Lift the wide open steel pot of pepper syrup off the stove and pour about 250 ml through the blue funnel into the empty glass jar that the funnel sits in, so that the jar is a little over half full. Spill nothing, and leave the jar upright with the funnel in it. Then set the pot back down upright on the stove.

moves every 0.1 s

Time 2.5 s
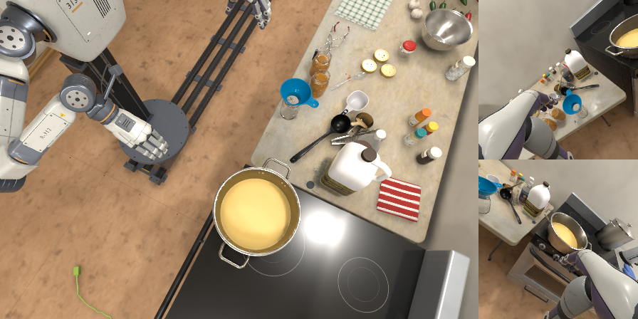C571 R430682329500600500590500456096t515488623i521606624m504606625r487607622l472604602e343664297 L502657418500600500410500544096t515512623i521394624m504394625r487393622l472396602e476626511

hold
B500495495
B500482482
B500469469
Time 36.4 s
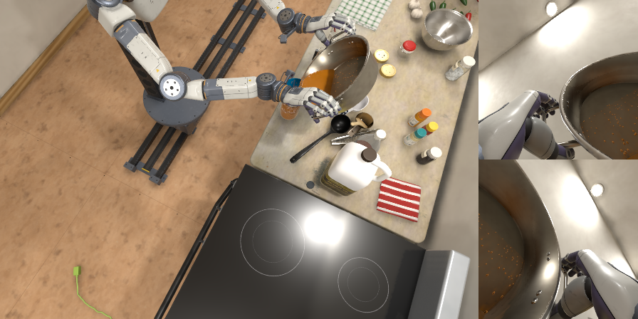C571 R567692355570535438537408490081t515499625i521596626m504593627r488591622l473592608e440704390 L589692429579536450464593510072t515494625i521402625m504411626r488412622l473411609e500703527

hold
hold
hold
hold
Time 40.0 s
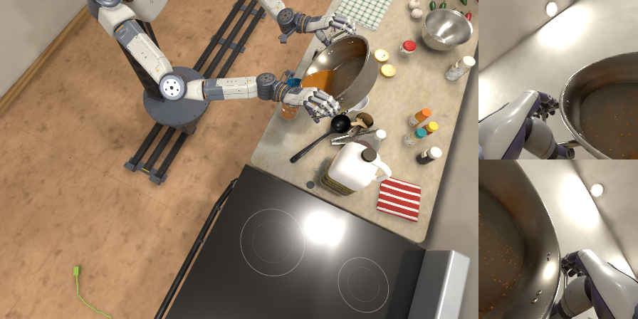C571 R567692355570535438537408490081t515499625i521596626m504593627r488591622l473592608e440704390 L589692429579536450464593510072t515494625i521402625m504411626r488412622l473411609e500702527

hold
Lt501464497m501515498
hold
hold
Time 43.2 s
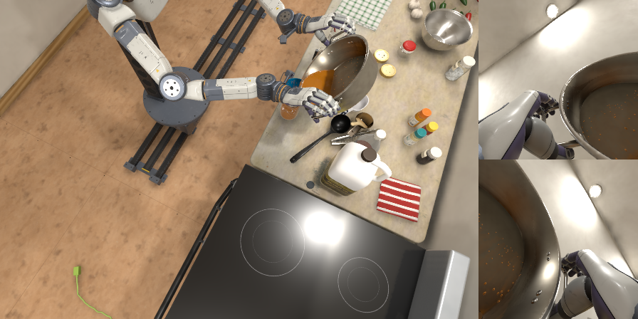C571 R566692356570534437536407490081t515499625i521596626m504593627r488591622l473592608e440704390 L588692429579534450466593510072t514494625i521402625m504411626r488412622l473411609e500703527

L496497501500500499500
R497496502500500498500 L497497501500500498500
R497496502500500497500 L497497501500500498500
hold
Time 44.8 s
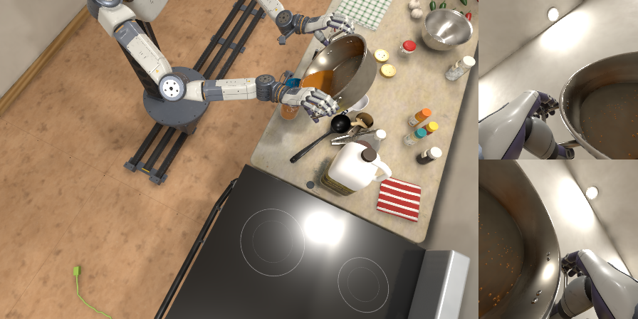C571 R566692356571531437533406491081t515499625i521596626m504593627r488591622l473592608e440705390 L588692429580532450468594509072t514494625i521402625m504411626r488412622l473411609e499703527

R499497501
R500497501501501502500 L500498500501500502500
R501497501502501505500 L502498500502500505500
R503497500503500507500 L503498500502500508500
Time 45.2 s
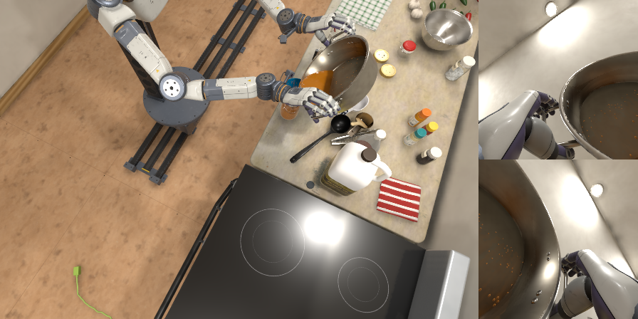C571 R567692355569536438539408490081t515499625i521596626m504593627r488591622l473592608e440704390 L589693429578537450463592511072t515494625i521402625m504411626r488412622l473411609e500703527

R504498500503500508500 L503498499503500510500
R505498499504501511500 L504499499504500511500e506487498
R506498500504501513500 L505499499504499513500e507483498
R505497500504500513500 L506498499504499514500e508480497
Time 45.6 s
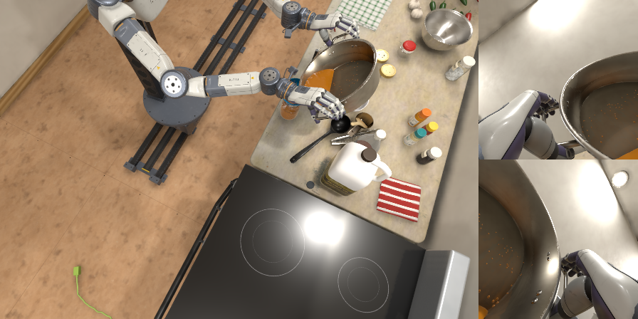C571 R569693355561551440555418485081t515499625i521596626m504593627r488591622l473592608e443699390 L591694428570553453447583515072t514494625i521402625m504411626r488412622l473411609e502698526

R503498500505501513500 L503498499504500514500e508480497
R502497500505501514500 L501497500504500515500
R500496502505500514500 L499496501504500515500
R496495503505501514500 L497495502505500515500
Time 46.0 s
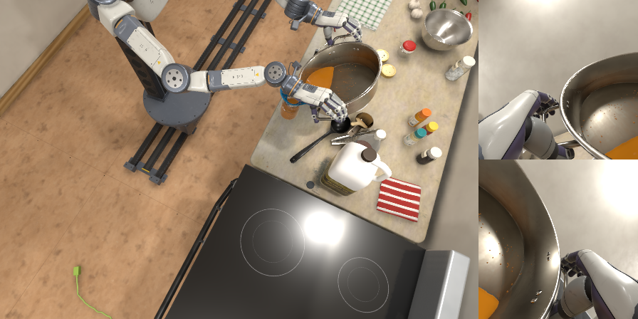C571 R570694354548567444571433480081t516499626i521596626m504593627r488591622l473592608e446691389 L592695428556570457430569520072t514494625i521402625m504411626r488412622l473411609e505689525

R493494503504501514500 L494495503505500515500
R490494504504501514500i497469500m502486499e503481496 L490495503504500515500
R487494504505501514500 L487494504504500515500
R484493505505501514500 L484494505504500515500
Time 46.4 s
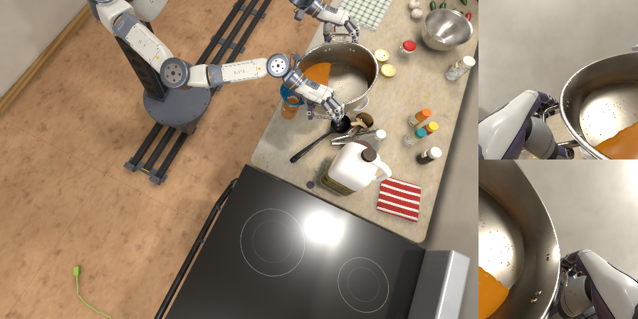C571 R566694356532580449584451476080t516499626i520596626m505593627r488591622l473592608e448683387 L588695429539584462417550524072t514494625i521402625m504411626r488412622l473411609e506683525

R482493506505501514500 L481494506504500515500e504487502
R482494507504501513500 L481495506504501514500e503489502
R483494506503501511500 L483494505504501511500e502490501
R485495505503501510500t502539499i499469500m500485498 L484495504503500510500e501492500
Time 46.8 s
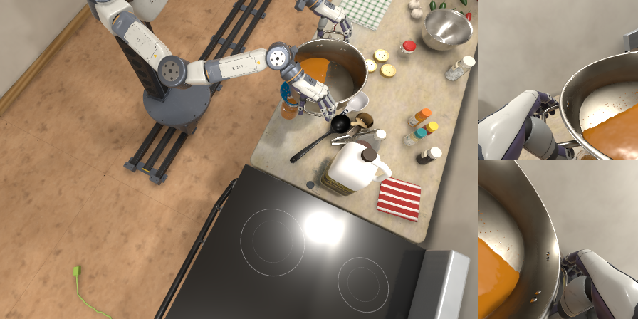C571 R558693358516587453591469474080t516500626i520597626m505593627r488591622l473592608e447679385 L580694431522591466409532527072t514494625i521402625m504411626r488412622l473411609e507678526

R487496504503501508500 L486496504503500508500e500496500
R490496504502501506500 L489496503502500506500e500496501
R492496504501501504500 L492497502501500504500e501495500
hold
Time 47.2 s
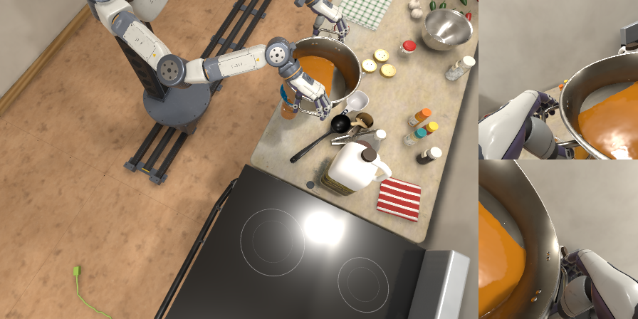C571 R554693359509589455594478473079t516501626i520597626m504594627r488591622l473592608e447678385 L576694432514594468407524527072t514494625i521402625m504411626r488412622l473411609e508677526

hold
L498496501
hold
L498497501500500500500
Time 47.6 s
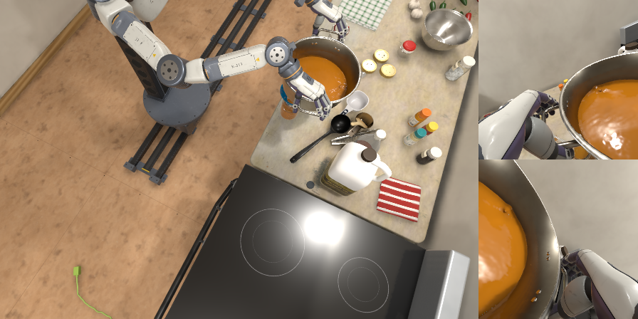C571 R554693359508589456594478473079t516501626i520597626m504594627r488591622l473592608e447678385 L576694432514594468407523527072t514494625i521402625m504411626r488412622l473411609e508677526

hold
Rt501537499i499468500
hold
hold
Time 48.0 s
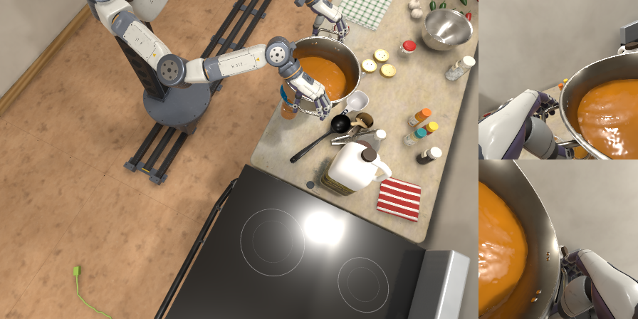C571 R554693359508589456594478473079t516501626i521597626m504594627r488591622l473592608e447677385 L576694432514594468407523527072t514494625i521402625m504411626r488412622l473411609e508677526

hold
hold
L499496500
hold
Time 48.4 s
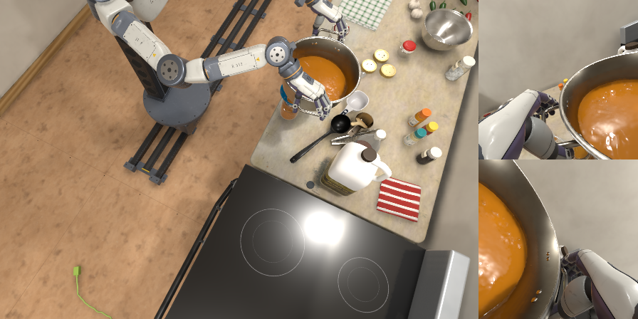C571 R554693359508589456594478473079t516501626i521597626m504594627r488591622l473592608e447677385 L576694432514594468407523527072t514494625i521402625m504411626r488412622l473411609e508677526

hold
B500497499
B499489496
B498478493
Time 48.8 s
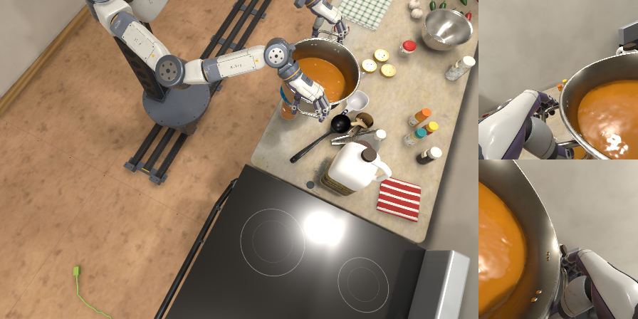C571 R552693356508589455593478472079t516501626i521597626m504594627r488591622l473592608e446677383 L575694429513594468407523528072t514494625i521402625m504411626r488412622l473411609e507676523

Lt504465497i499536499m501515497 B497467489
B496458486
B496449483
B496443482
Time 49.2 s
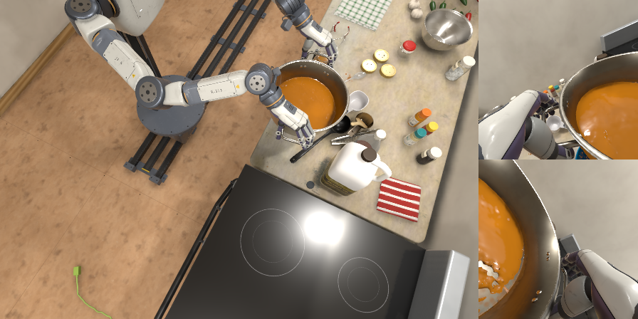C571 R537693331506589455592478468079t515501626i521597626m504594627r488591622l473592608e434678365 L563694403512594468408523532072t514494625i520402625m503412626r488412622l473411609e500677503

B496438480
R498497501 B497435478
B499434478
B500434479
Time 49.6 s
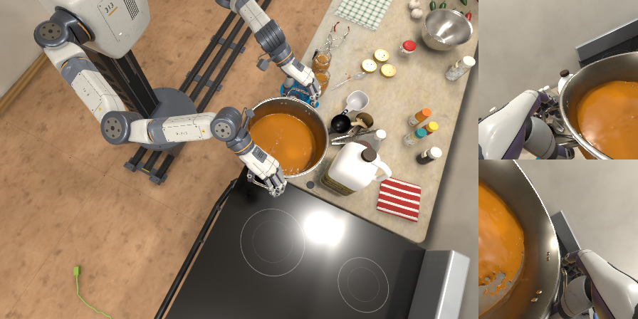C571 R513693295503589455590478462079t515501626i521597626m504594627r488591622l473592608e413678337 L544694365510594467411523538072t515494625i520402625m503412626r488412622l473411609e489677470

B500436479
B501442481
B502447482
B503454485
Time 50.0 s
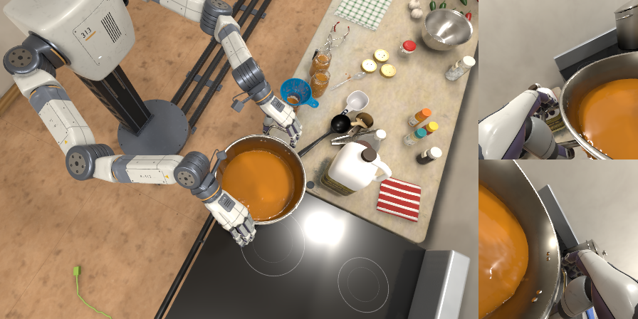C571 R492693264501589455587478457079t515501626i521597626m504594627r488591622l473592608e394678311 L527694332508594466413523543072t515494625i520402625m503412626r488412622l473411609e477677439

B503464488
B502473491
B501484494
hold
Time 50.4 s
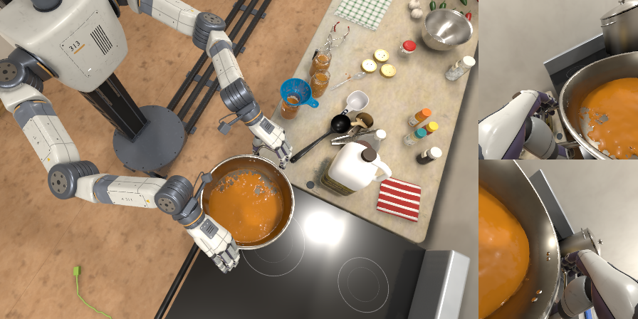C571 R483694251500589455586478455079t515501626i521597626m504594627r488591622l473592608e384678299 L520694318507594466414523546072t515494625i521402625m503412626r488412622l473411609e472677425

hold
hold
hold
hold
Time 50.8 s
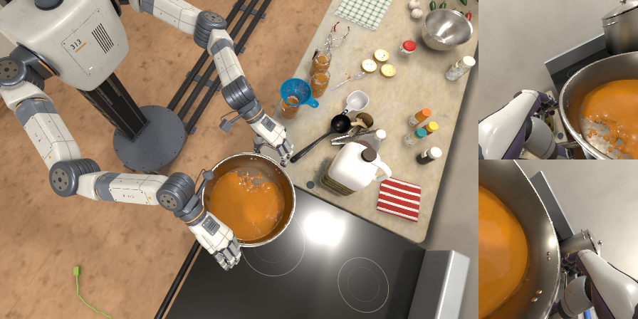C571 R485693253499589455586478455079t515501626i521597626m504594627r488591622l473592608e385678299 L521694320507594466414523545072t515494625i521402625m503412626r488412622l473411609e472677425

hold
hold
hold
hold
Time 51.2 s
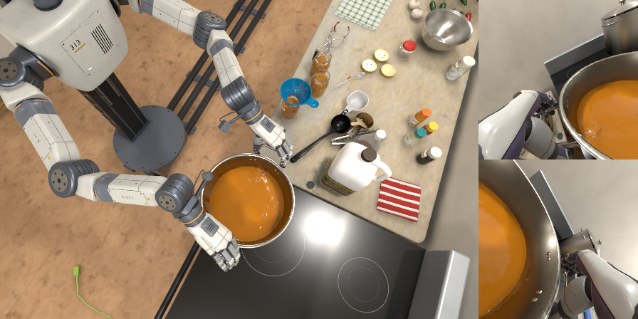C571 R484693252499589455586478455079t515501626i521597626m504594627r488591622l473592608e385678299 L520694320507594466414523545072t515494625i521402625m503412626r488412622l473411609e472677425

hold
R498496501 L498496501
hold
hold
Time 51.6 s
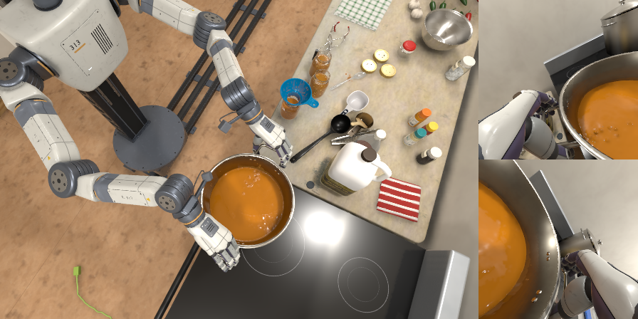C571 R484693252499589455586478455079t515501626i521597626m504594627r488591622l473592608e385678299 L520694320507594466414523545072t515494625i521402625m503412626r488412622l473411609e472677425

hold
hold
hold
R504498499t500537499i500468500 L503498499
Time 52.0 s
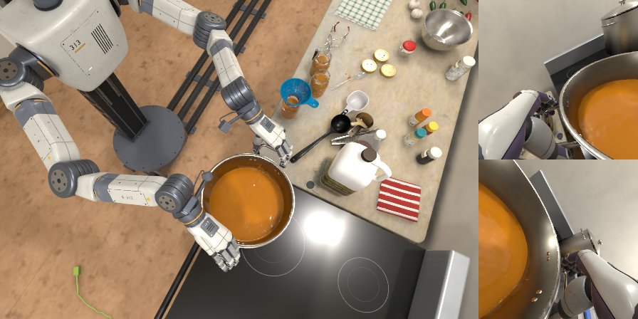C571 R484693252499589455586478455079t515501626i521597626m504594627r488591622l473592608e385678299 L521694319507594466414523545072t515494625i521402625m503412626r488412622l473411609e472677425

R509501496 L508500496
R512506494 L511505493
R512511493500500499500 L511511492t502465497
R510518494 L509517493
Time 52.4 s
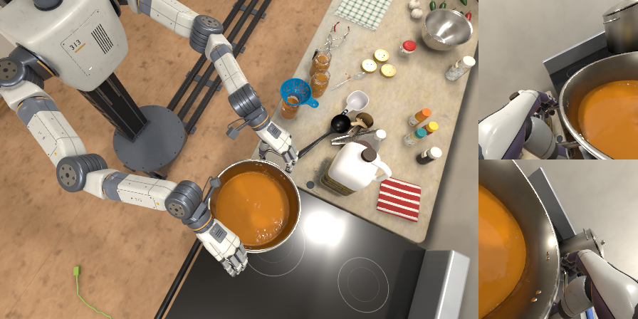C571 R490698248500589455586477454079t514502626i522597626m505593627r488591622l473592608e390676302 L526699316507594466414523545072t515494625i521402625m503412626r488412622l473411609e469676420

R507522497 L506522495
R504522499 L503522498
R502520501t502537499i498468500m500485498 L501519500
R500515502 L500513500
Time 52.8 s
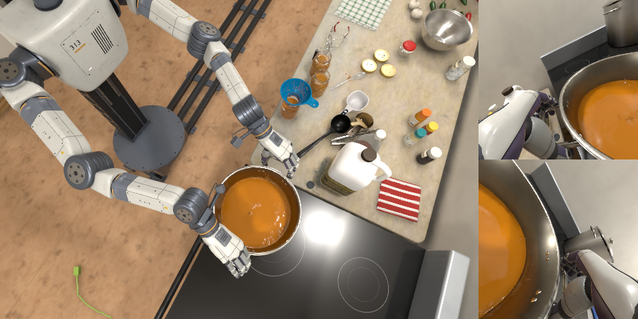C571 R492709247500589455586477454078t514502626i522597626m504593627r488591622l473592608e392680305 L528709315507594466414523545072t515494625i520402625m503412626r488412622l473411609e467679417

R499510502 L498510500
R499505502 L498506501
R499503503 L498502501
hold
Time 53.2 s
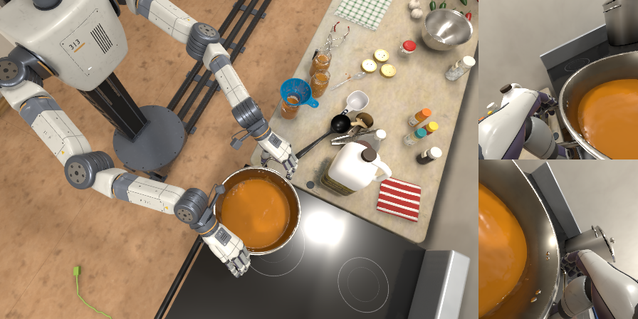C571 R492711247501589454586476455078t514502626i522597626m503592626r488591622l473592608e392682306 L528712315508594466414524545072t514494625i520401625m503412626r488412622l473411609e466681417

hold
L499500499501500500500
hold
hold
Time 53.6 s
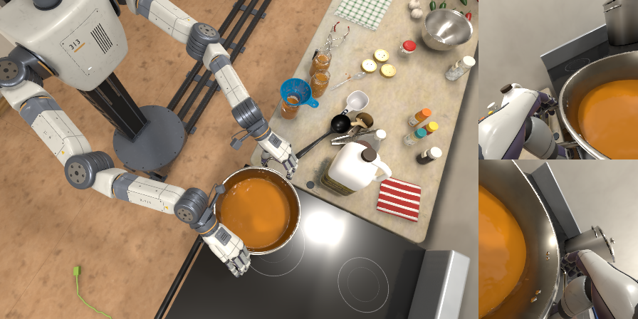C571 R492711248501589454586476455077t515502626i522597626m503592626r488591622l473592608e392682306 L528712315509593466414524545072t514494625i520402625m503412626r488412622l473411609e466682417

L498499500
hold
hold
Rt503537499i498467500m503488499
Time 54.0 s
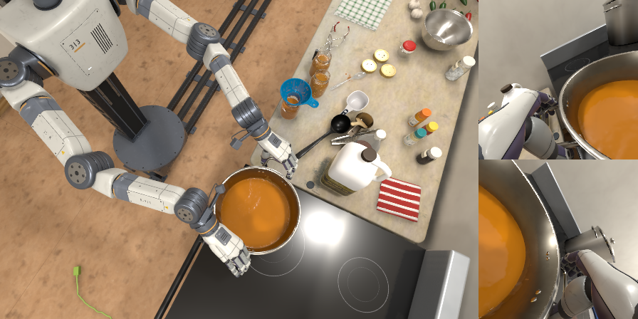C571 R492711248501589454586476455077t514502626i522597626m503592626r488591622l473592608e392682306 L528712315509594466414524545072t514494625i520402625m503412626r488412622l473411609e466682418

hold
hold
R499505500t502530500i498473501m502490499 L499502499t502471499i500529501m501512499l500499500
R499504500t501511501i499490501m501496500 L499501498t501489501i500511502m500505500
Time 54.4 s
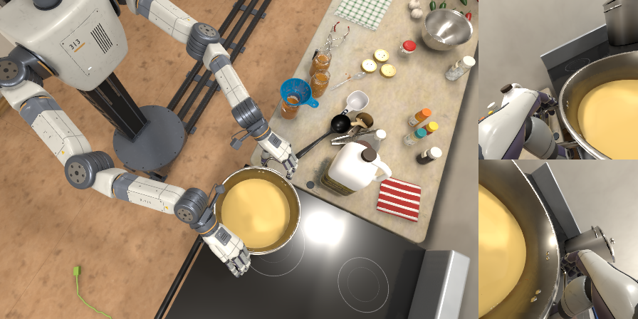C571 R492711248501589454586476455078t515502626i522598626m503592626r488591622l473592608e392682306 L528712315509593465414525545073t514494625i521401625m503411626r488412622l473411609e466682417

Rt500499500i500501500m500501500r500501500l500501500 Lt500501500i500499500m500499500r500499500
Rt500496500i500502500m500502500r500503500l500503499 Lt500502500i500497500m500498500r500497500l500498499
R500503500500499501500t500496500i500500501m500504500r500506500l500505498 Lt501503500i500498500m500496500r500494500l500496498
Rt501493499i500503500m501513500r500514500l500508496 Lt502513498i500496499m501483499r500484500l499486494
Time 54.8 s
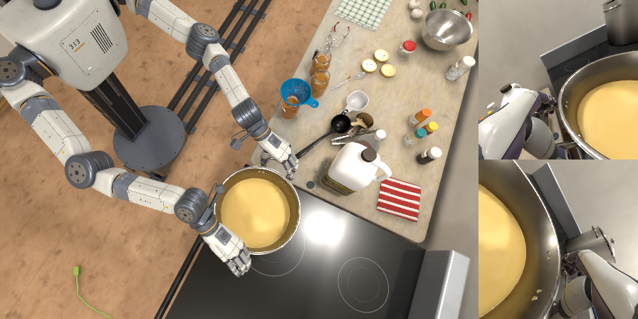C571 R492711248501589454586476455090t514495625i522602625m502597626r488596622l473596607e392682306 L528712315508594466414524545083t513500625i520397625m503406626r488407622l473408608e466681417

Rt501492498i499505499m502514499l500508496 Lt503515498i501495499m502481499l500489495
Rt502492498m501509499l499507496 Lt502513498i501496499m501487499r500490500l500492496
Ri499502499m501501499r500503500l499506497 Lt501504499i500499500m500499500l500497498
Rt500499499 Lt500499500m500503500l499496498
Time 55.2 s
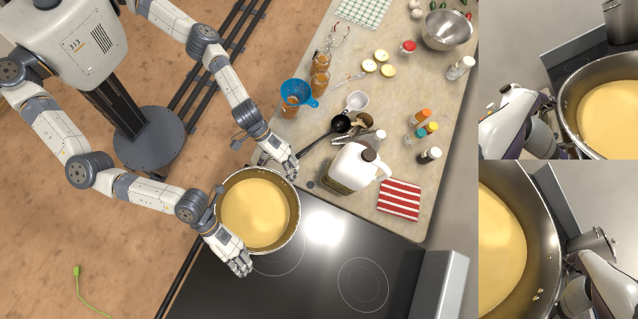C571 R492712248501589454586476456096t516487623i521606624m504608626r488606622l473602604e392682306 L528712315508594466414524545096t515514622i521393624m504391625r488393622l473399604e466681417

Rt500501500 L500500501
Rm500499500 Li500501500
Rt500501501
hold
